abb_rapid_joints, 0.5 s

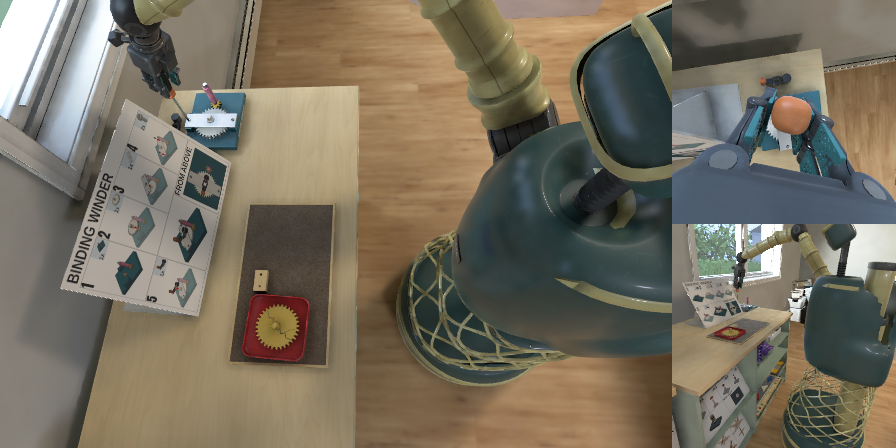R joints 147 14 2 84 -26 -48 33, 885 -388 953, 28 -14 -95, -45 -90 0, 31. Torso joints 405. Base. Camera 395 270 1668, 8 -37 -93, -100 -2 -8
MoveAbsJ [146.9,14.4,1.9,83.8,-25.9,-47.6,33.2], vmax, fine, tool0;
g_MoveTo 30.6;
Set_torso [405.4];
Set_base [0.0,0.0,0.0];

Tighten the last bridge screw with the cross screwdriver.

MoveAbsJ [145.1,9.2,-2.0,81.9,-21.6,-49.7,45.2], vmax, fine, tool0;
g_MoveTo 22.7;
